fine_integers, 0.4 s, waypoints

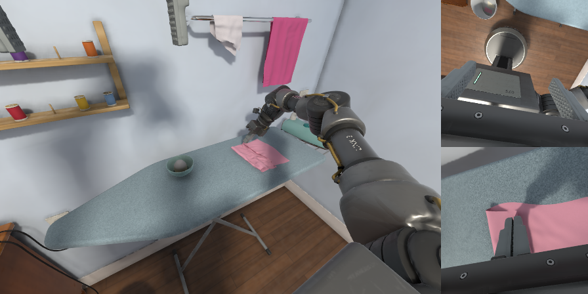R 686 -503 923, 34 39 -86, 14 -92 -37, 1. L 314 -41 1390, 0 0 -100, 0 -100 0, 110. Camera 127 -43 1391, 71 -39 -58, -48 -88 0
68632,-50328,92283,-26983,-949,-5065,71,31390,-4073,138995,-31411,6,-12,11000

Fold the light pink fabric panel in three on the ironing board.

69506,-51918,91223,-24964,775,-4850,0,31423,-4039,138986,-31417,17,-3,11000
